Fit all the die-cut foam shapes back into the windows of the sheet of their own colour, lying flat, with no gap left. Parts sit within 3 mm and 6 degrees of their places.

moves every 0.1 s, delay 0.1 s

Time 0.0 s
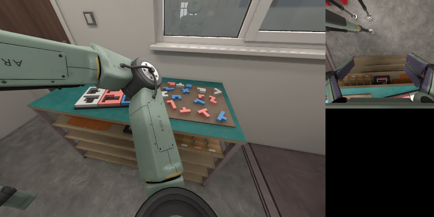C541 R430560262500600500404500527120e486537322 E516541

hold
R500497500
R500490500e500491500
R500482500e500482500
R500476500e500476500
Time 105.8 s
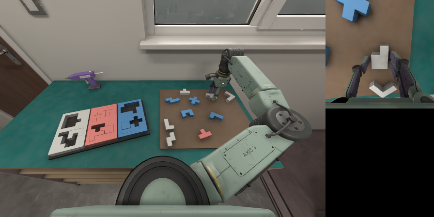C550 R583620378500600500512500599053e582569288 E500550

hold
R500500500
hold
hold
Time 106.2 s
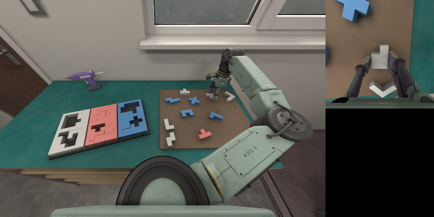C550 R583619378500600501512499599041e583568287 E500550

hold
hold
hold
hold
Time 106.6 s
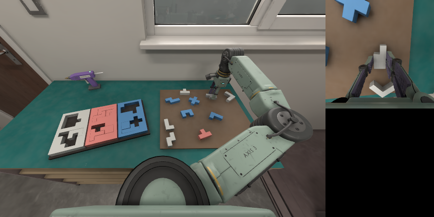C550 R583619378500600501512499599031e583568287 E500550

hold
R500493500
R499485500
R496478499500501500500
R492477496499502500500
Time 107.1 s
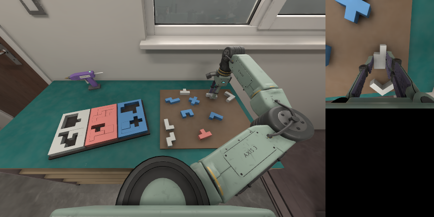C550 R583616378500600501512499599031e582566288 E500550

R482479492499503500500
R471483488500505500500
R459488483500508501500
R449491480500509501500
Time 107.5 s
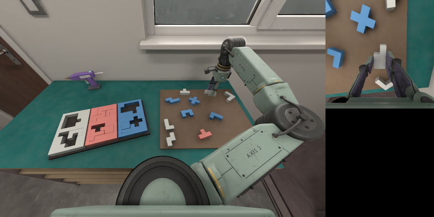C550 R574608374500600501518499598031e583562284 E500550

R442495477500510501500
R440498475500511502500
R438500475500512502500
R437500475500512502500
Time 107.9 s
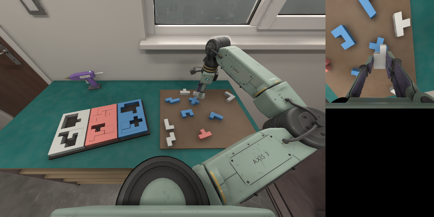C550 R551606365499600502532499595031e584560281 E500550

R437500475500511502500e497498506
R438500475500511502500
R439500475500511502500
R439500475500511502500
